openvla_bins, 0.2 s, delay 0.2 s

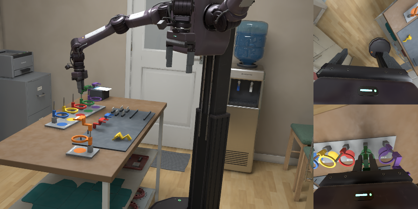R -465 -86 2083, 4 97 24, 34 -24 91, 20. L 78 -134 1197, -5 96 28, -53 -26 80, 110. Base. Camera 661, 5 -96 -28

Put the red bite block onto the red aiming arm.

128 128 128 128 128 128 75 128 128 128 128 128 128 255 128 128 128
